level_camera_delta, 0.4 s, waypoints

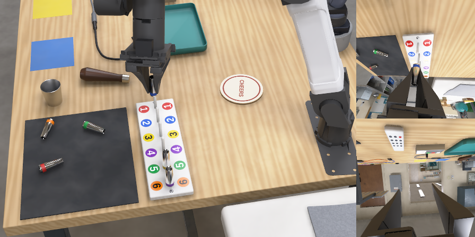R 56 654 1334, -92 32 -22, 28 14 -95, 75. L -67 707 768, -4 91 -42, 99 -1 -13, 15. Camera 794, -2 72 69, 100 3 0

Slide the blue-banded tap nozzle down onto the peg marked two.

L506512482500495499490
